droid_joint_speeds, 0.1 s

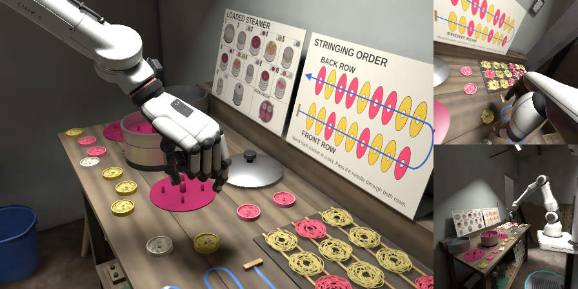R joints 30 11 118 -53 28 62, 540 -326 165, 1 1 -100, 50 -87 0, 43, tips 22 22 177, 22 111 178, 9 62 106, -14 57 94, -30 55 85. Torso joints 527. Base. Camera 97 -898 613, 59 67 -45, 75 -66 -1

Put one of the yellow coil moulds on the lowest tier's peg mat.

[0.49, 0.17, -0.17, 0.42, -0.26, -0.61, 0.68, 0.000, 0.000, 0.000, 0.000, 0.000, 0.000, 0.000, 0.000, 0.000, 0.000, 0.000, 0.000, 0.000, 0.000, 0.000, 0.000, 0.000, 0.000, 0.00]
